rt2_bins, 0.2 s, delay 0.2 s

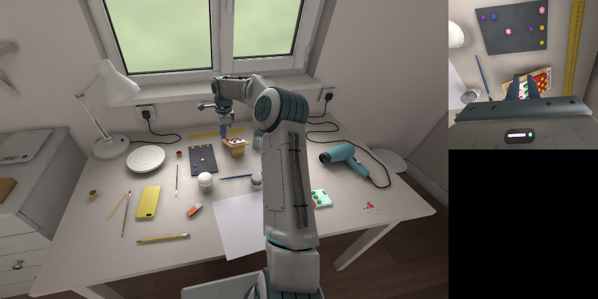R 695 2 872, 0 0 -100, 100 -1 0, 16. Base. Head -11 42. Camera 5 134 1421, 72 -14 -67, -20 -98 0

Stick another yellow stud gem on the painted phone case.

0 144 142 106 128 129 130 210 128 128 128 128 128
